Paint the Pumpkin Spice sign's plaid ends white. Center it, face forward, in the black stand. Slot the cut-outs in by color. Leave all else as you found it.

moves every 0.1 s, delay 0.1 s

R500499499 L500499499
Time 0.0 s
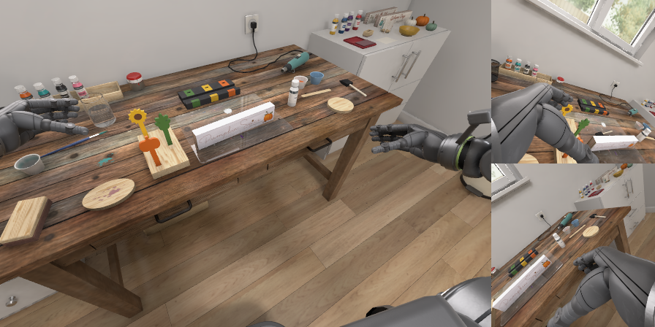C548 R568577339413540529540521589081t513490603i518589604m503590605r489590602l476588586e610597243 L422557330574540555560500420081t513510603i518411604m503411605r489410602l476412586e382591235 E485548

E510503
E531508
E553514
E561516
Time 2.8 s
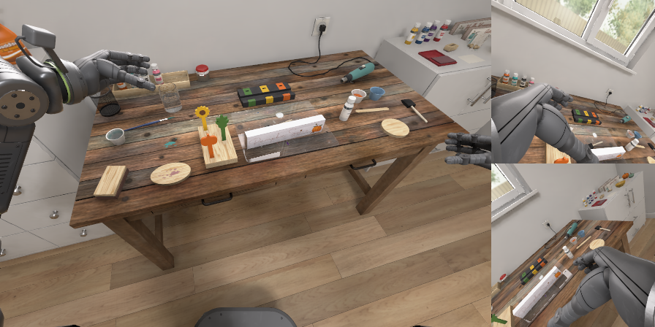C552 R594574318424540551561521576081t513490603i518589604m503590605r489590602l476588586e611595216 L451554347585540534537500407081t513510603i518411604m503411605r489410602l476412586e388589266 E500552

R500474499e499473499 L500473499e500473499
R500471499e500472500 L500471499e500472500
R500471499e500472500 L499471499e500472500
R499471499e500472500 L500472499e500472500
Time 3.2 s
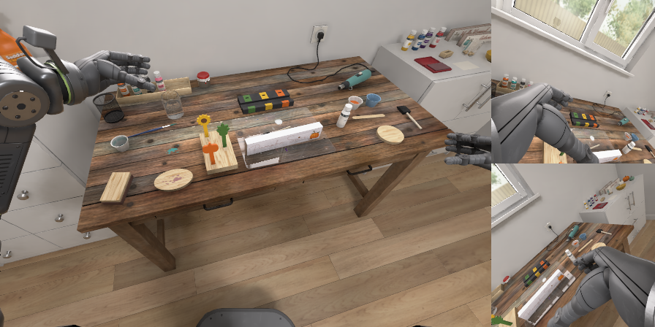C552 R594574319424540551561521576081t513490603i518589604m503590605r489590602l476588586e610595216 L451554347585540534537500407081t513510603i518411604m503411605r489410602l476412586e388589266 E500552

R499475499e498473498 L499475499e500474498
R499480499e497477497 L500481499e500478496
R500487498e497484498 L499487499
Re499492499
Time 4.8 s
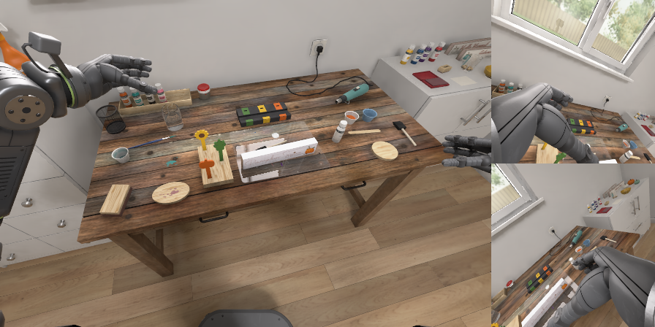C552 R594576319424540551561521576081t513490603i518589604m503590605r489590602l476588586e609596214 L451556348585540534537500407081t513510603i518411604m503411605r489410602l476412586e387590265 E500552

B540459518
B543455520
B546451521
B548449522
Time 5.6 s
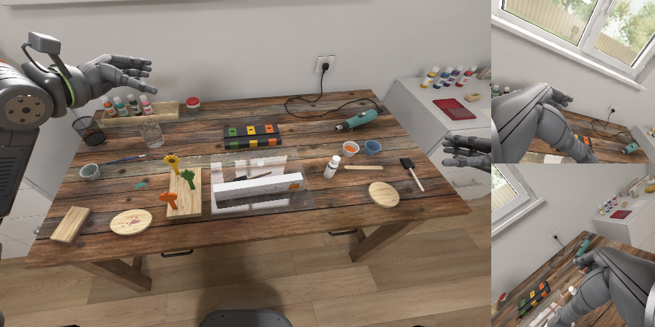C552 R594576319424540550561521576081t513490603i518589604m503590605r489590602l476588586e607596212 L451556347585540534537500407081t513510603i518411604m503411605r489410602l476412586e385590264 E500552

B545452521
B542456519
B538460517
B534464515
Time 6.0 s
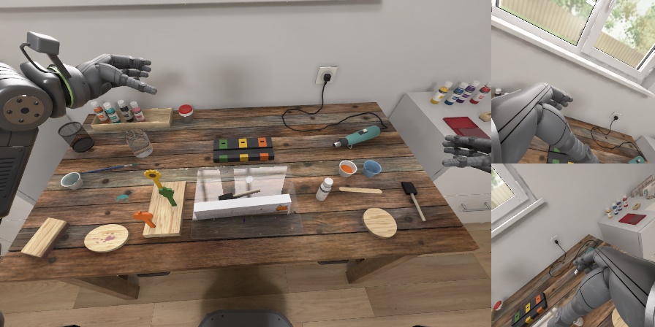C552 R594576318423540550561521576081t513490603i518589604m503590605r489590602l476588586e607596212 L450556347585540534537500407081t513510603i518411604m503411605r489410602l476412586e385589263 E500552

B528469514
B523476511
B517482508
B511489504
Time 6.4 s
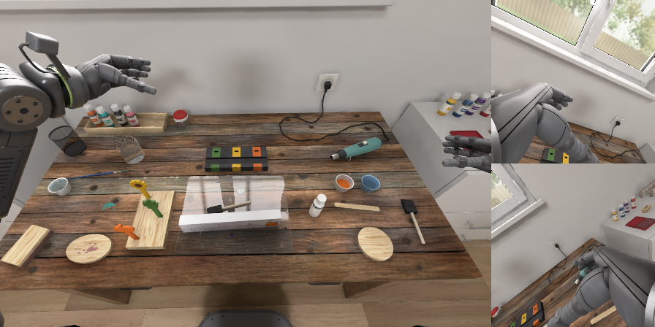C552 R594576318423540550561521576081t513490603i518589604m503590605r489590602l476588586e608596213 L450556347585540534537500407081t513510603i518411604m503411605r489410602l476412586e386589264 E500552

hold
hold
hold
Rm500499500
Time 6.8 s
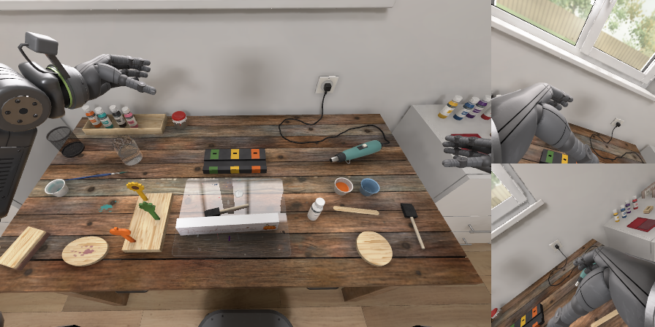C552 R594576318424540551561521576081t513490603i518589604m503590605r489590602l476588586e610596215 L450556347585540534537500407081t513510603i518411604m503411605r489410602l476412586e387589265 E500552

Ri498500500m500487500r500493501l500499501
Ri497500500m500460488r500468497l501483506
Ri496500500m501454471r501447475l505456499
Ri497500500m502465461r502455458l506448476
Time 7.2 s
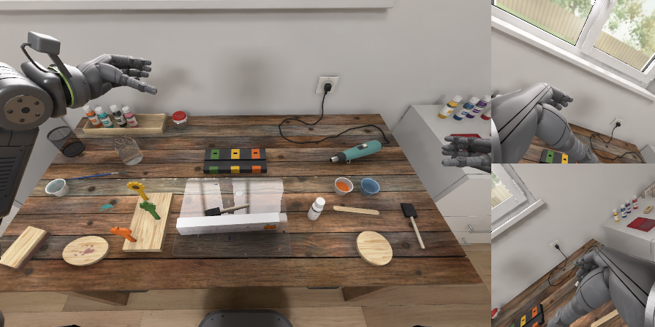C552 R594576319424540550561521576073t513490603i515589604m503561600r490568602l477577590e610596215 L451556347585540534537500407081t513510603i518411604m503411605r489410602l476412586e388590265 E500552

Rm502485470r501478462l504465460
Rl501489469
Rm500499495l500501486
Rm500500498r501500498l500501495
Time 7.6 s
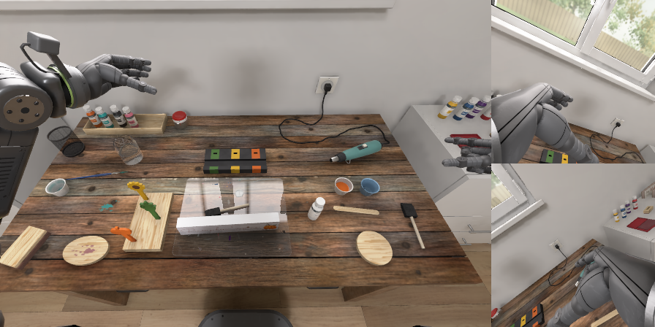C552 R594576319424540551561521576061t513489603i513589604m505537564r491534560l482532554e610596215 L451556347585540534537500407081t513510603i518411604m503411605r489410602l476412586e388590265 E500552

R495503504501498498500t500501500i500499500m500500499r500500496 L502510500499500502500t500497501i500501501m500501500r500502500l500501501
R486509512502494494500t500512503i500488503m500500498r500500496l500500498 L506529502498500506500t500491502i500505501m500503500
R477516519502490490500t500502501i500499501m500499500 L510547503497501510500t500498500i500501500m500501500r500503500l500502501
R472520523503488488500t500504501i500497501m500499500 L513557503496501512500t500489502i500505501m500505500
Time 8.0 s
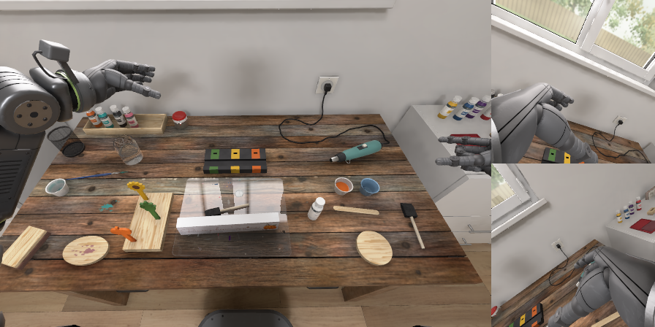C552 R592577321423542548559518578052t513495605i513583606m505537562r491534556l482533550e610596216 L452561348584543533537500407078t513505605i518416606m503412605r490412602l476413586e388590265 E500552

R470522523503487487500t500512502i500488502m500500499r500500499l501500499 L515561500496502514500t500502500i500498499m500502500r500502500l501500500
R469523521503487486500t500501500i500497500m500501500r501500500l501500500 L516562497496502514500m500502500r500502500l500501501
R469524518504486485500t500501497i500499496r501500500 L517562493496503514500t500503499i500496498r500503500l500502501
R469524517504486485500t500498496i499502495m500500501r500500501 L518561490496503514500t500492501i500498499m500503500
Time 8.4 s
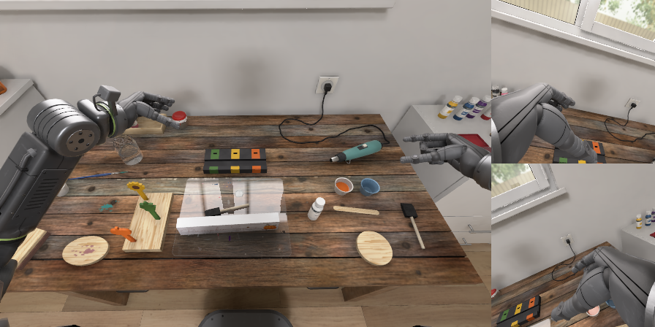C552 R582585328424552539549508587044t513500606i513577606m505537562r492534555l482533550e614593221 L456581348577556530535501406076t513505605i517419607m503415605r490415602l477414587e390595262 E500552

R469525515504486485500t500503493i500498493r499500500 L518560487496504514500t500499500i500496499m500502500r500502500
R469525513504486484500t500504494i500497494 L519560484496504514500t500500499i500498498m500503500r500502500l500501500
R470526511504486484500t500505493i500496494 L519558482497505514500t500500499i500498499m500504500r500503500l500500501
R470527508505486484500t500505493i500496494 L520557478497506514500i500499499m500503500r500503500
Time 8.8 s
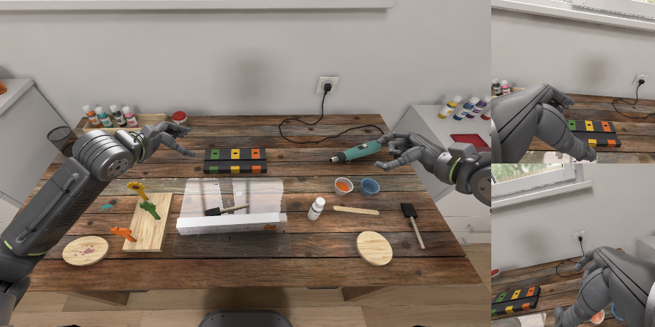C552 R572594333428563530535496593040t513503599i513575598m505537562r491534556l482533550e616590228 L462601344568569524531502405072t513502605i517419607m503418605r490417602l477417588e393600258 E500552

R472528506505486484500t500505494i500496494 L521556475497506515500t500497500m500504500r500504500l500504502
R473528504505486484500t500504496i500496496 L522555472496507515500e510513490
R475528502505485483500t500505497i500495498 L523552469497508514500t500496500i500496499m500501500e511513490
R476529500505485483500i500495499 L524550467497508514500t500481500i500502500m500504500r500501500l500502501e511513489
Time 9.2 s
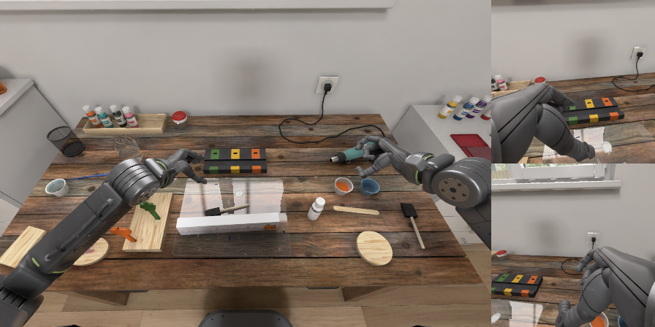C552 R564603335436574523519486597031t513509592i513569592m505537563r491534556l482533550e618589234 L469620336558580517524503403066t513500605i517421607m503422605r490422602l477420590e397606255 E500552

R477530498505485483500t501509499i501495500 L525548464497509513500t500497500i500497498r500504500l500503502
R479531496505485483500t500505500i500495500 L525546461498509513500i501502498
R481531494505485483500t501509500i501495500 L524541462498509512500t500505500i501501498m500502500r500504500l500504501
R483531493505484483500i501495500 L522534464499509511500i500503498m500502500
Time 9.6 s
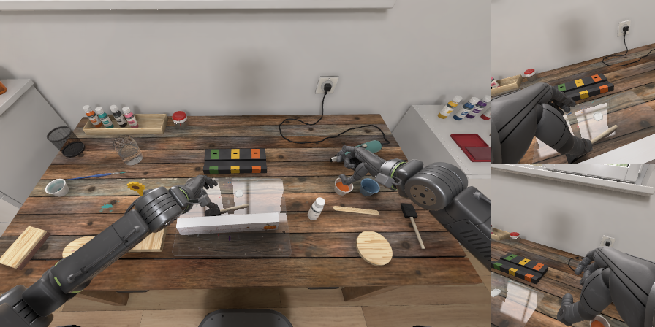C552 R557614334448584518499479598020t513517590i514563591m505537563r491534556l482533550e617590238 L476636325546588509514503401057t513494605i518423607m504425605r490425602l477424592e400610251 E500552

R487526493504487486500i501495500 L517524472499507508500t500495500i500496500
R492517495503491491500t500498500i500496500 L510514483499504505500t501483498i500502501m500505499
Rt500499500 Lt500501500i500501500m500501500
Rt500501500 Lt500493499i500509499m500502500
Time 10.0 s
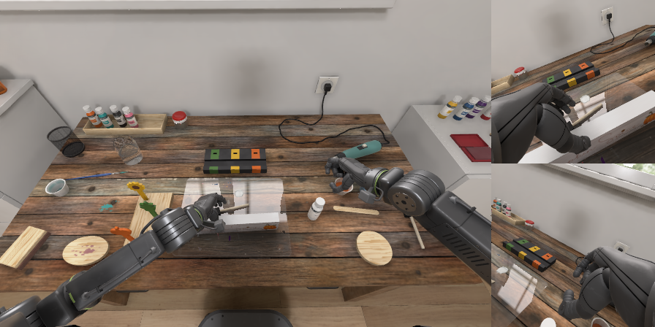C552 R553622333458590515483476595014t514521591i514557591m505537562r491534556l482533550e616591241 L482644317539592505507503400046t513485604i518424606m504429605r490427602l477428593e404613247 E500552

Rt500505498i501493498m500500499r500500499l500500499 Lt499509500i500503499m500498500
Rt500501500i500499500m500501500r501500500l500499500 Lm500498500
Rm500500501 L500499499t500508500
Rt500499501i499503501m500500501 L500501499i500499500l500497499
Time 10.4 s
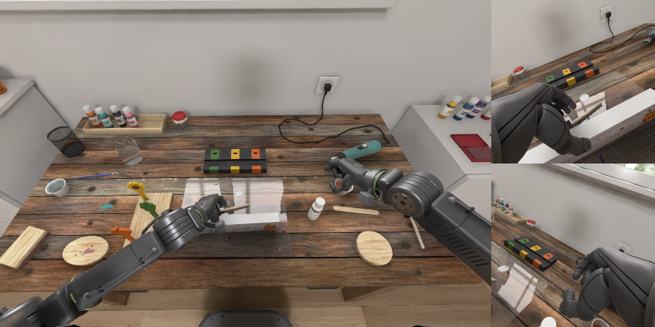C552 R553622333459590515482476595010t514523590i515554591m505537562r492533555l482533550e616591241 L482644317539592505507503400052t512492604i518428605m504428605r490427602l477428593e404614247 E500552

Rr499500500 L501509499
Ri500501500r499500500l500501500 L502518500t500499500r500502500l500499499
L503525500t500494500i500503500m500501500
L503527500t500496500m500503500r500503500l499499499
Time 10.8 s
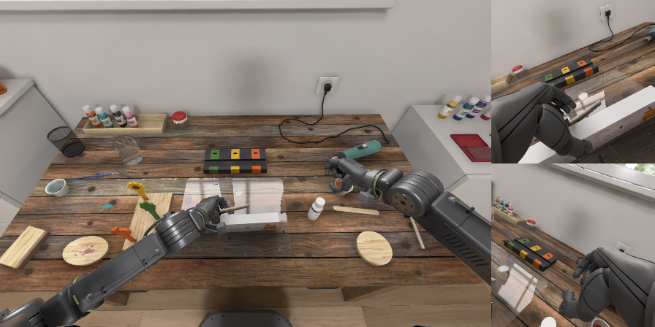C552 R553622333459590515482476595011t514523591i514556591m505537563r491533555l482533550e616591241 L482647317539592505507503400054t513494604i518427605m504427605r490428602l478429593e405614246 E500552

L503527500t500497500i500502500m500501500r500503500l499500499
L503524499t500493500i500504500m500503500l499499499e506504498
L502516499t500499500i500501500m500501500l499499499
L501508499t500502500m500502500l499498499
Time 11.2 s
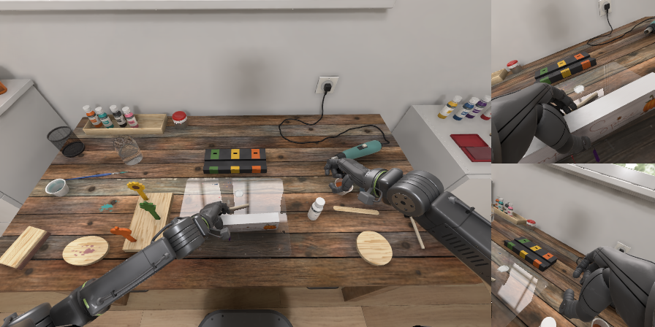C552 R553622333459590515482476595011t514523591i514556591m505537563r491533555l482533550e616591241 L483656317539592505507502400044t513487604i518432605m504430605r490431602l478431593e407616245 E500552

Ll499497498
Lt500497500i500504500m500503500r500503500l499496498
Lt500495500i500505500m500505500r500505500l499497498
Li500505500r500505500l499498498
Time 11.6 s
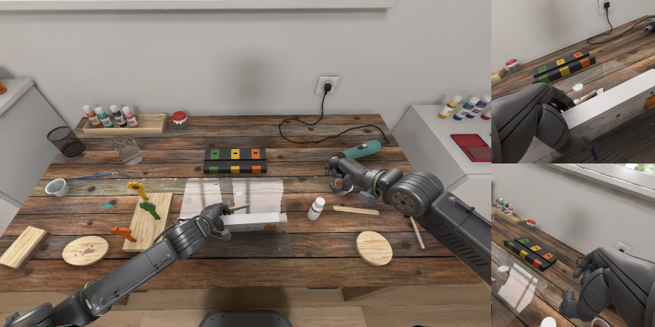C552 R553622333459590515482476595011t514523591i514556591m505537563r491533555l482533550e616591241 L484657317539592505507503400043t513488604i518433605m504432605r490432602l477431593e408616245 E500552

Lt500496500i500505500m500505500r500505500
Lt500496500i500505500m500505500r500505500
Lt500496500i500505500m500505500r500505500l500502499
Lt500496500i500505500m500505500r500505500l500505500
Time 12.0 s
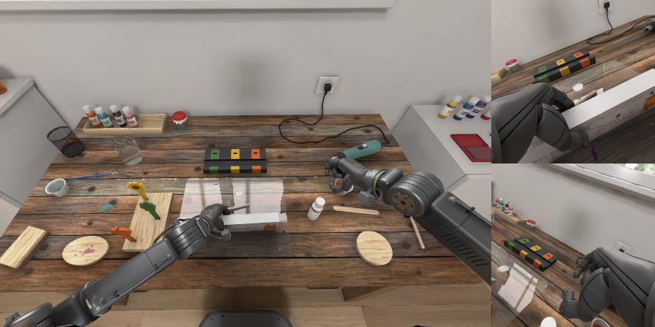C552 R553622333459590515482476595011t514523591i514556591m505537563r491533555l482533550e616591241 L484657317539592505507503400031t513483604i518440605m504438605r490439602l477430592e408616245 E500552

Lt500496500i500505500m500505500r500505500l500506500
Lt500499500i500501500m500505500r500505500l500506500
Lt500501500m500505500r500505500l500506500
Lm500505500r500505500l500506500
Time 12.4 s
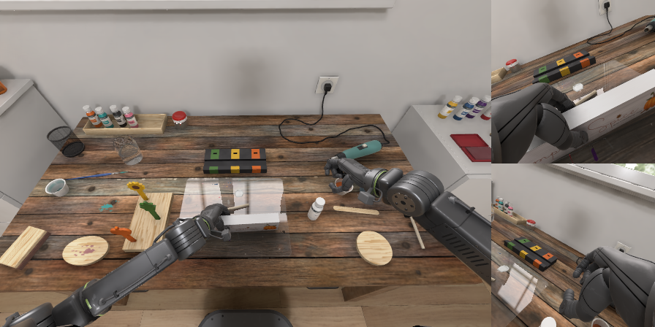C552 R553622333459590515482476595011t514523591i514556591m505537563r491533555l482533550e616591241 L484657317539592505507503400026t513481605i518442606m504445605r490445602l477438592e408616245 E500552

Lm500505500r500505500l500505500
Lm500505500r500505500l500505500
Lm500505500r500505500l500505500
Lm500505500r500505500l500505500
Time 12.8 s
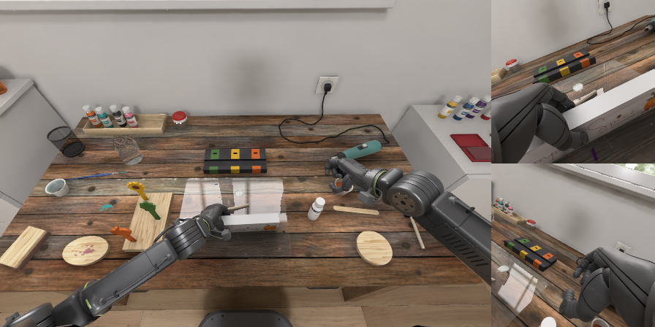C552 R553622333459590515482476595011t514523591i514556591m505537563r491533555l482533550e616591241 L484657317539592505507503400024t513482605i518442606m504451605r490451602l477444592e408616245 E500552

Lm500505500r500505500l500505500
Lm500505500r500504500l500505500
Lt500494499i500504499m500500499r500499500l500504500
Lt500488498i500506499m500500499
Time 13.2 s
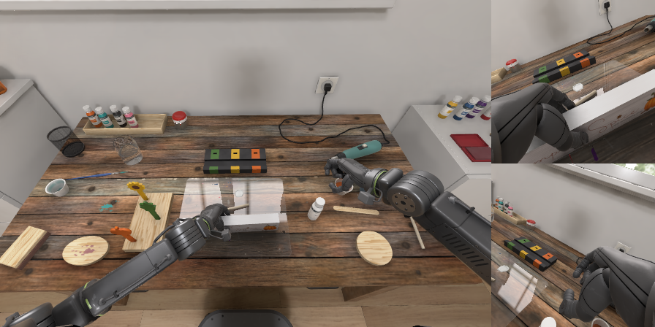C552 R553622333459590515482476595011t514523591i514556591m505537563r491533555l482533550e616591241 L484657317539592505507503400021t513483605i518442606m504457605r490457602l476450592e408616245 E500552

Lt501484496i500508498m500501498l501501500
Lt501485497l501501500
Li499509498r500501500
Lm500501500
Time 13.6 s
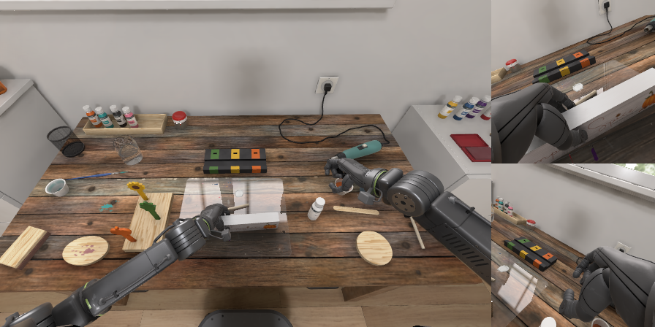C552 R553622333459590515482476595011t514523591i514556591m505537563r491533555l482533550e616591241 L484657317539592505507502400017t513479605i517443606m504458603r490455602l477451592e408616245 E500552

hold
Li500510498
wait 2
L499488501
L500469504
L499453509501500499500
L498444515503501497500
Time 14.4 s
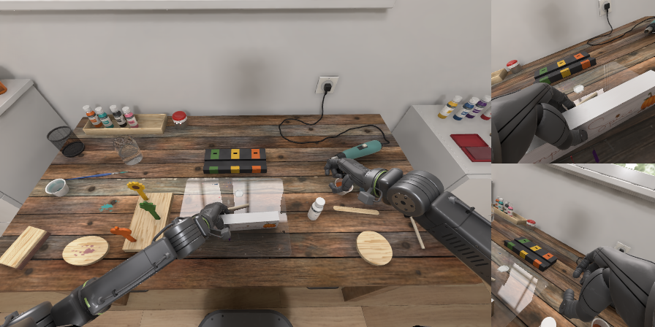C552 R553622333459590515482476595011t514523591i514556591m505537563r491533555l482533550e616591241 L484654317539592505507503400016t513479605i518443606m504458603r490455602l477451592e407616246 E500552

R499499499 L495444524506502492500
R497500499 L493446533508504488500e483483521
R493502499499500499500 L490449541511505484500e481480520
R489504499499500498500 L489451546513506481500e481479520
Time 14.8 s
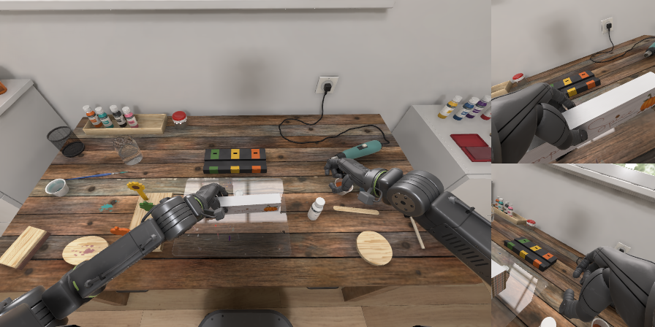C552 R553622333459590515482476595011t514523591i514556591m505537563r491533555l482533550e616591241 L483637324545589509505507400016t513479605i518443606m504458603r490455602l477452592e404613252 E500552

R482506499498500497500 L488452549514506479500i500510497l499501500e483480519
R476509500498499496500 L488452551514506479500e485480521
R464515500497499495500 L488452552515506479500e488479524
R451520500497499494500 L488453552515506479500
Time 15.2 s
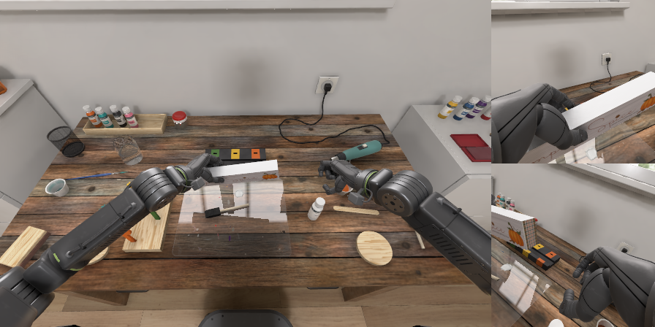C552 R548624332461591513481478596011t514523591i514556591m505537563r491533555l482533550e613596243 L480621340563576516501520402016t513479605i518443606m504458603r490455602l476452592e399606258 E500552

R440524500496499492500 L489462542512504482500
R434526500495498491500 L492475526l501502500
R432526500495498491500
R432527500495498491500 L498496502502500498500
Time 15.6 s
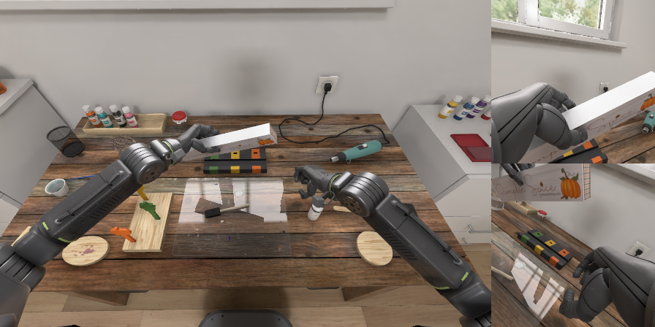C552 R532632332468594509478484596011t514523591i514556591m505537563r491533555l482533550e599608250 L478608354578559521501533406016t513480605i518443606m504458603r490455602l476452592e396599265 E500552

R434526499496498492500
R437527499496498492500
R441527499496498493500
R444529500496499493500
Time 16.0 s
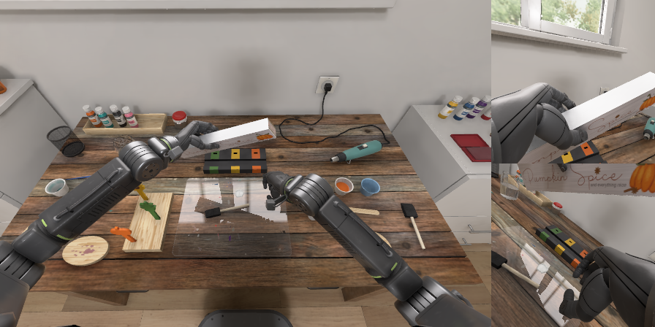C552 R511641332477597503475492596011t514523591i514556591m505537563r491533555l482533550e581618258 L477607355578558522501535406017t513480605i518443606m504458603r490455602l477453592e396599266 E500552

R448530500497499494500 L501499499
R451530499498499495500
R454531499498499496500
R456530499498499496500
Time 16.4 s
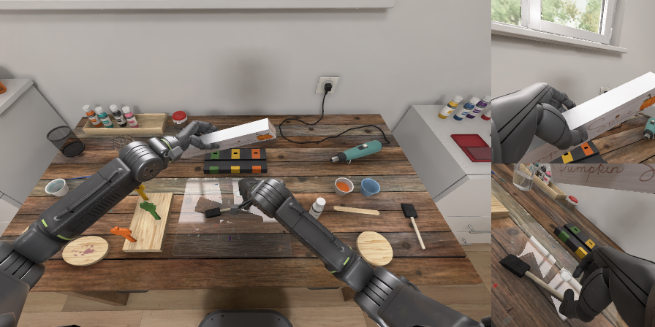C552 R494651332485599498473498596011t514523591i514556591m505537563r491533555l482533550e565621262 L477607355579558522501535406017t513480605i518443606m504458603r490455602l477453592e396599266 E500552

R465524499
R479515498e482498506
hold
hold
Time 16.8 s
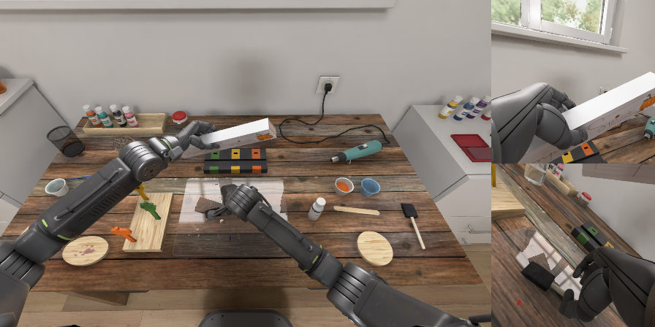C552 R482660332489599496472501596011t514523591i514556591m505537563r491533555l482533550e553621264 L477607355579558522501535406017t513480605i518443606m504458603r490455602l477453592e397599266 E500552

hold
hold
hold
hold
hold
